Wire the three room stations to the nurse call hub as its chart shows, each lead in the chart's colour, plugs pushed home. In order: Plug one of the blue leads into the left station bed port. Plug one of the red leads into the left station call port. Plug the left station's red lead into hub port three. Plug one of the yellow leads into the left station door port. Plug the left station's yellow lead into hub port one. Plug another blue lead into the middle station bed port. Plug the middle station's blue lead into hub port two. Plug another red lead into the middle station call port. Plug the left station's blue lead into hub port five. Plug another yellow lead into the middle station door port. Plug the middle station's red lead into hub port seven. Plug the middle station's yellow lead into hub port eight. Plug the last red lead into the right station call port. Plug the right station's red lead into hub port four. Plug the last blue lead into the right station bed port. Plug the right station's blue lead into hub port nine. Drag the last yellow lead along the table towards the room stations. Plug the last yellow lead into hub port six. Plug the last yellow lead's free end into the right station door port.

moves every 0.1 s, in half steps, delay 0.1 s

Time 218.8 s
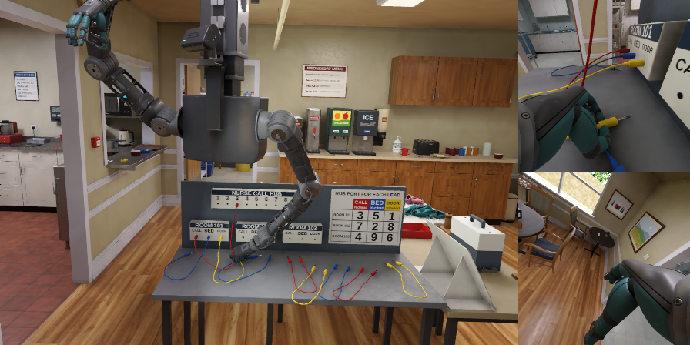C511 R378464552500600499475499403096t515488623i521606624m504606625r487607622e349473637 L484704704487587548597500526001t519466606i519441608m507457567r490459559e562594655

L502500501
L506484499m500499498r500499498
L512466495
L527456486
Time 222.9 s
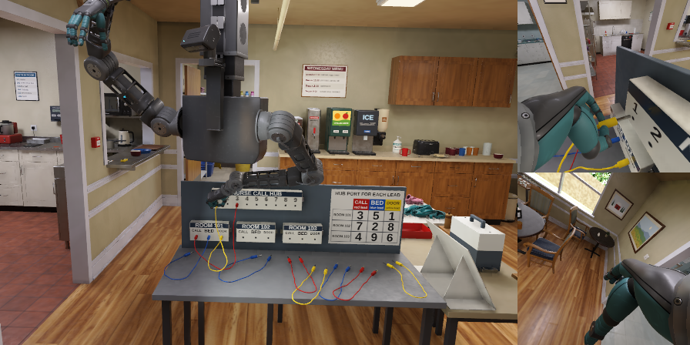C511 R378464552500600499475499403096t515488623i521606624m504606625r487607622e349473637 L454638712500587549600500499002t518465607i518442609m507455563r490457556e566581670

hold
hold
hold
hold
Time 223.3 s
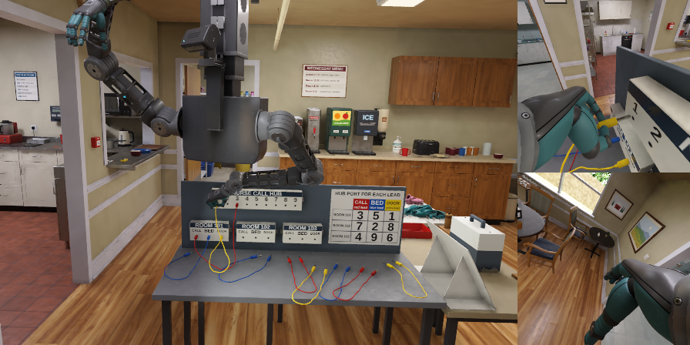C511 R378464552500600499475499403096t515488623i521606624m504606625r487607622e349473637 L454638712500587549600500499002t518465607i518442609m507455563r490457556e566581670

hold
hold
hold
hold
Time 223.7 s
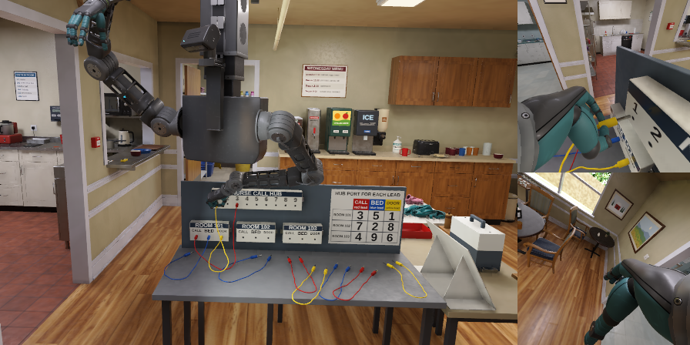C511 R378464552500600499475499403096t515488623i521606624m504606625r487607622e349473637 L454638712500587549600500499002t518465607i518442609m507455563r490457556e566581670

L500504503
L500508503
L500512503
L500512503
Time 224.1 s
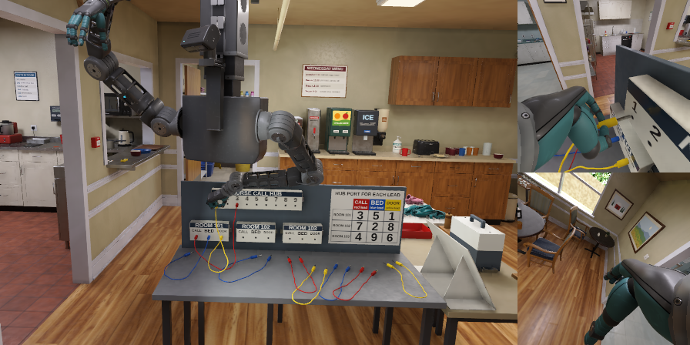C511 R378464552500600499475499403096t515488623i521606624m504606625r487607622e349473637 L454639712500587549600500499002t518465607i518442609m507455563r490457556e566582670

L499508507
L500502510
L500498510
L501498508
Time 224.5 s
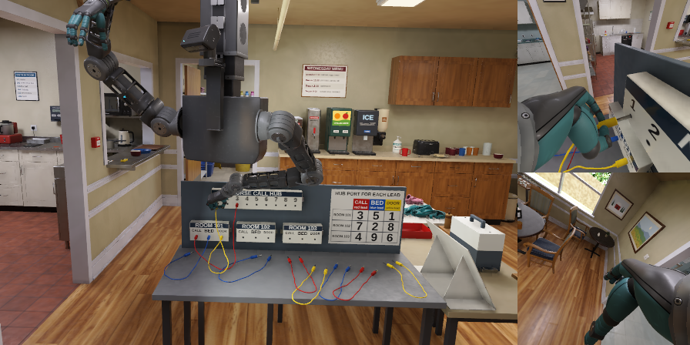C511 R378464552500600499475499403096t515488623i521606624m504606625r487607622e349473637 L454640714500587549600500499002t518465607i518442609m507455563r490457556e565582670

L499498507
L501496506
L500494503
L500494503
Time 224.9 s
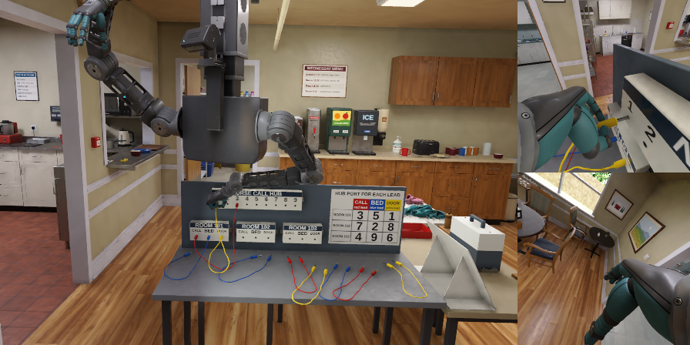C511 R378464552500600499475499403096t515488623i521606624m504606625r487607622e349473637 L454640715500587549600500499002t518465607i518442609m507455563r490457556e565581671

hold
hold
hold
hold
hold
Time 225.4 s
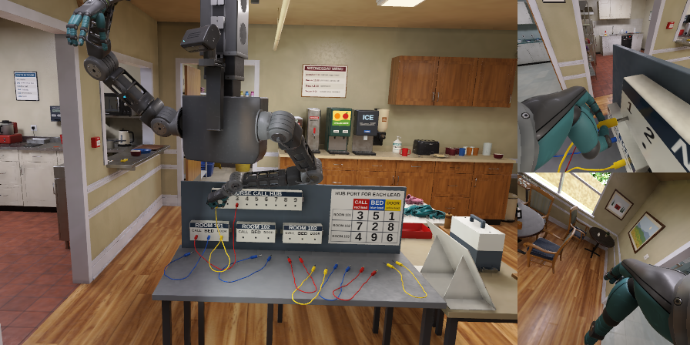C511 R378464552500600499475499403096t515488623i521606624m504606625r487607622e349473637 L454639715500587549600500499002t518465607i518442609m507455563r490457556e565581672

hold
hold
L502498504
L502496507
L503498513
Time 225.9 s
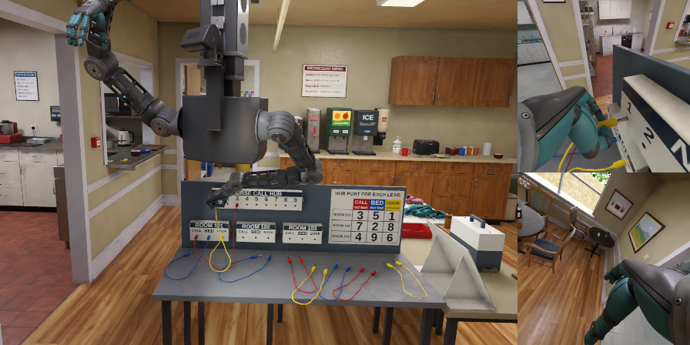C511 R378464552500600499475499403096t515488623i521606624m504606625r487607622e349473637 L454639715500587549600500499002t518465607i518442609m507455563r490457556e565581672

L501498514
L503498515
L503498518
L505498522
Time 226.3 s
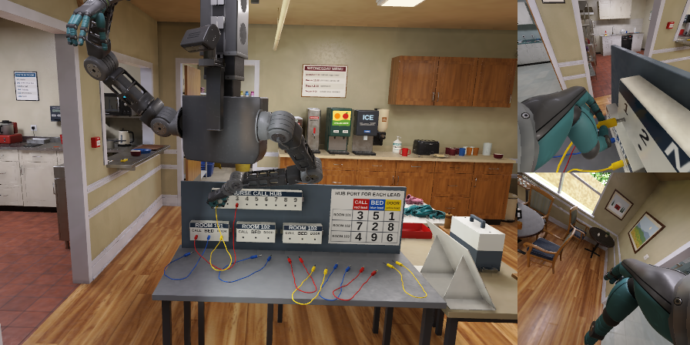C511 R378464551500600499475499403096t515488623i521606624m504606625r487607622e349473637 L455639717500587549600500499001t517465607i518442609m507455563r490457556e565580673

L503498521
L505498522
L504498527
L506498531
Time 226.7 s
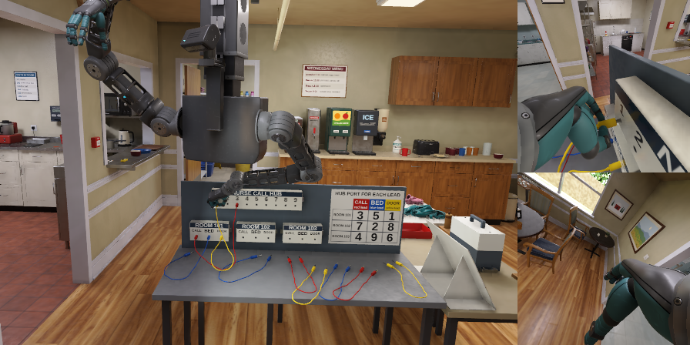C511 R378464551500600499475499403096t515488623i521606624m504606625r487607622e349473637 L454639719500587548600501500001t516465607i518441609m507455563r490457556e565579674

L506496534e497500500
L505496535e497504497
L506498528e497506495
L505498525e498504499
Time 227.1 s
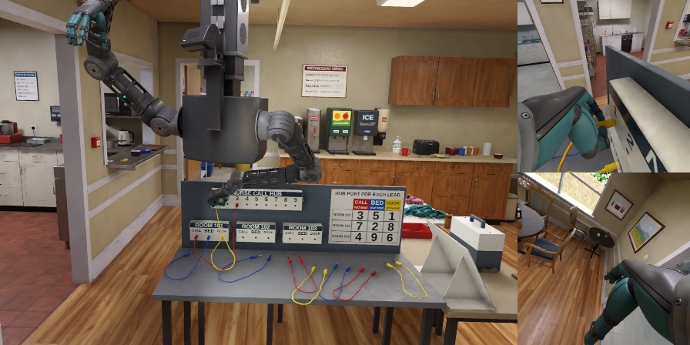C511 R378464551500600499475499403096t515488623i521606624m504606625r487607622e349473637 L455639722500588548600501500001t515465606i518441609m507455563r490457556e564579674

Lt506478486e499500502
hold
hold
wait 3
L502498510t504482489i504519487
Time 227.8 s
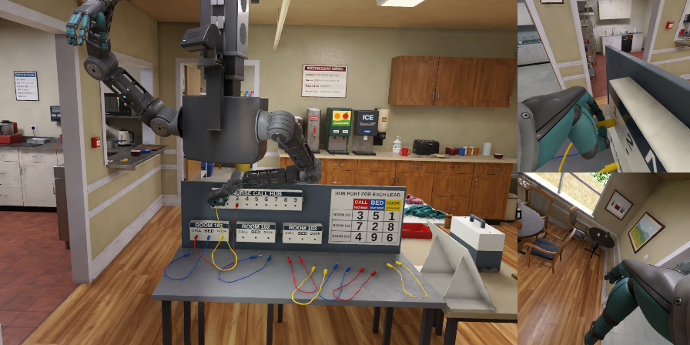C511 R378464551500600499475499403096t515488623i521606624m504606625r487607622e349473637 L455639722499588548600501500001t515465606i518441609m507455563r490457556e564580673

L500500500t502493496i502508496
L498502496t500501500i500499500
Lt499503500i499497500
L500502497t499505500i499495500
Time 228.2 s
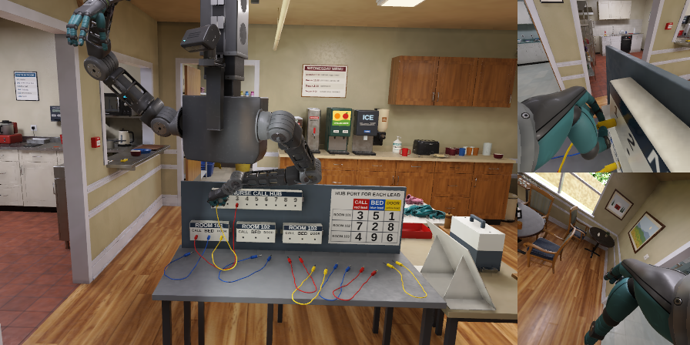C511 R378464552500600499475499403096t515488623i521606624m504606625r487607622e349473637 L454639722500587549600500499003t515466607i518441609m507455563r490457556e564581672

Lt500508501i499492499m500501504r500502504
Lt502507501i500495499m500502507r500503506
Lt502501500m500502508r500503507
Li500500499m500500506r500501506
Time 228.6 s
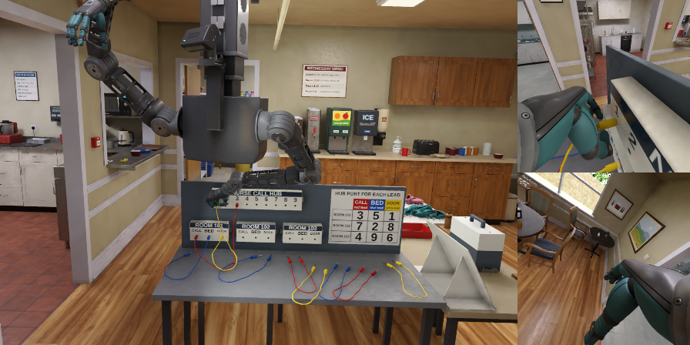C511 R378464552500600499475499403096t515488623i521606624m504606625r487607622e349473637 L454639721500587549600500499014t516474607i518434608m507457568r490459561e564581672

L501496498t501498499m500500504
L501494496i500501500
L501486493m500500502r500500501
L500478487t500502500i500498500
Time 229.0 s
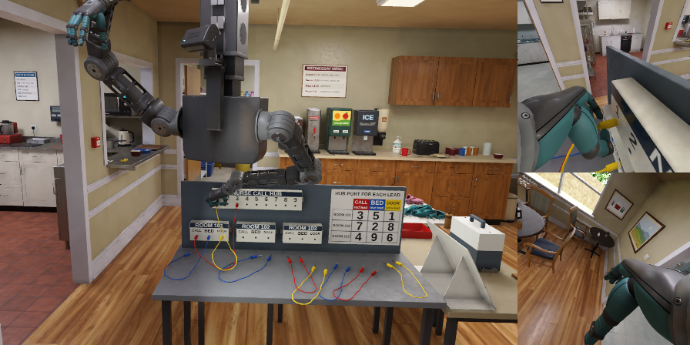C511 R378464552500600499475499403096t515488623i521606624m504606625r487607622e349473637 L455638721500587549600500499011t517472606i518434608m507457573r490460565e564581672

L501464470
L505460447500502500500t500502500
L510470418500510500500
L520490397500516500500
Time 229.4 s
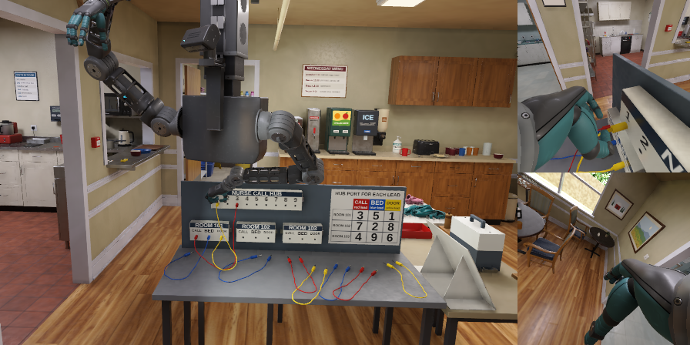C511 R378464552500600499475499403096t515488623i521606624m504606625r487607622e349473637 L455631713501587549600500498014t517474606i517432608m507457574r490460566e566580671

L531506390500518500500
L543518401500522500500
L554530425500528500500
L560542449501534498500
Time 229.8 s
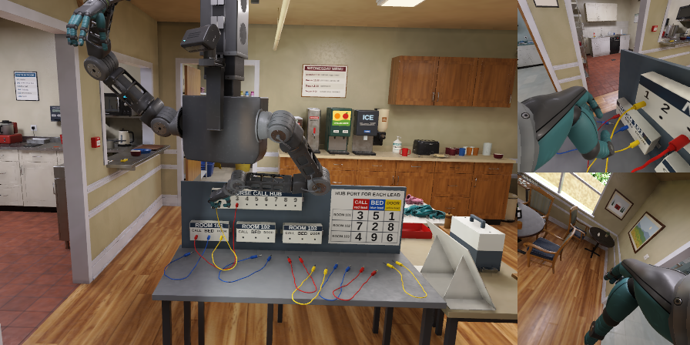C511 R378464552500600499475499403096t515488623i521606624m504606625r487607622e349473637 L462633692507587548599501484014t517474606i517432608m506457574r490460566e571588655

L571556473500538497500
L580566488498542499500
L585570497500542500500
L585570500501540498500
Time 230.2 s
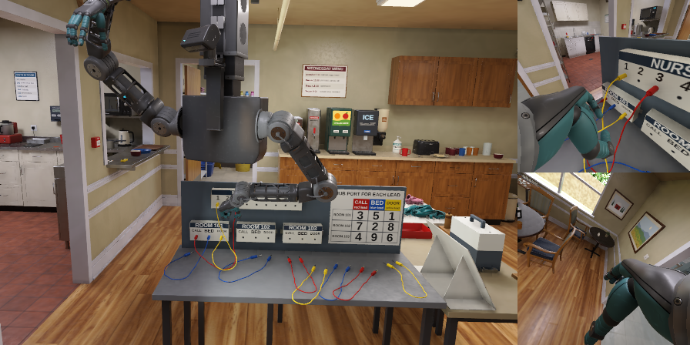C511 R378464552500600499475499403096t515488623i521606624m504606625r487607622e349473637 L478645687521587544591500458014t517474606i517432608m506457574r490460566e575591638

L584572502501540498500
L581570505500542500500
L569566510500542500500
L553562520500540500500
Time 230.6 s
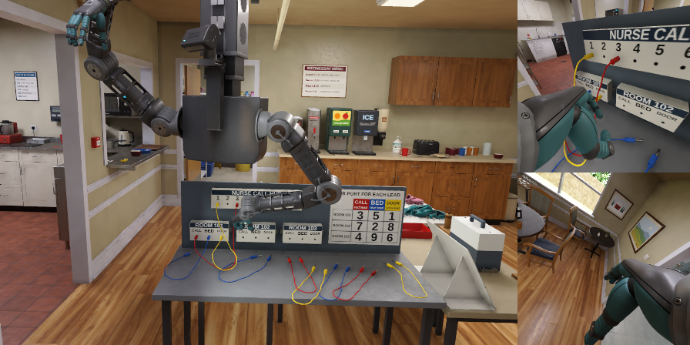C511 R378464552500600499475499403096t515488623i521606624m504606625r487607622e349473637 L496659687533587536575500433014t517474606i517432608m506457574r490460566e578591628

L525566542501534498500
L499568561501526498500
L473562576500522500500
L461550576499520502500
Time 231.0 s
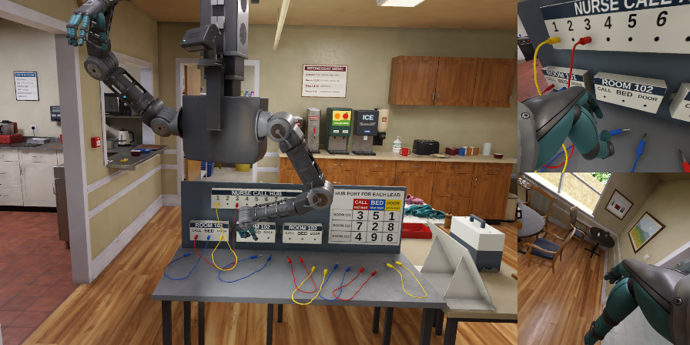C511 R378464552500600499475499403096t515488623i521606624m504606625r487607622e349473637 L500673696541587529558500418014t517474606i517432608m506457574r490460566e570597629

L467530553500512500500
L484512523
L500502503500500500500
hold
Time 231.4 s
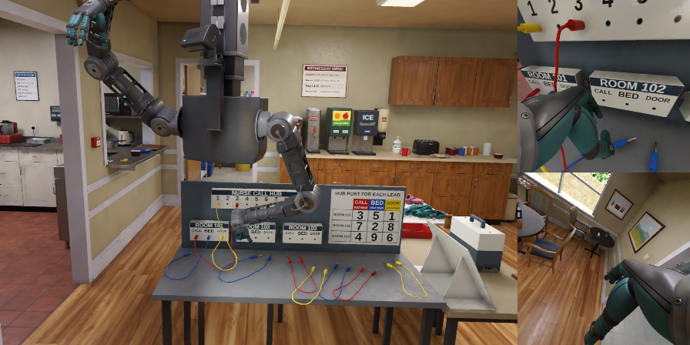C511 R378464552500600499475499403096t515488623i521606624m504606625r487607622e349473637 L495678705543587525552500414014t517474606i517432608m506457574r490460566e558602635

hold
hold
L500500500
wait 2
L525516489
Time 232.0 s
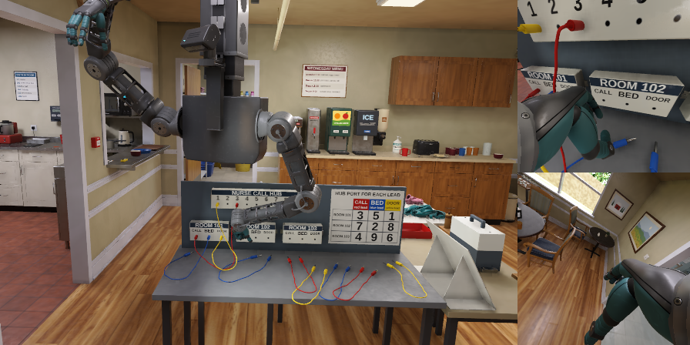C511 R378464552500600499475499403096t515488623i521606624m504606625r487607622e349473637 L495678705542587525552500414014t517474606i517432608m506457574r490460566e558602635

L548532480501502498500
L550548484500502497500
L526554500
L507558516
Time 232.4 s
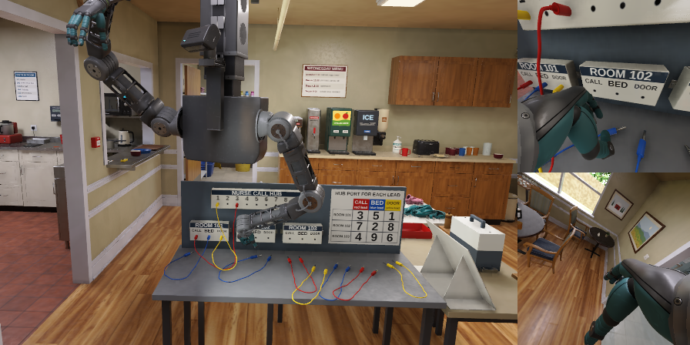C511 R378464552500600499475499403096t515488623i521606624m504606625r487607622e349473637 L502685702543586525551499414014t517474606i517432608m506457574r490460566e561601633

L502558523
L498556527
L494552529
L496542520
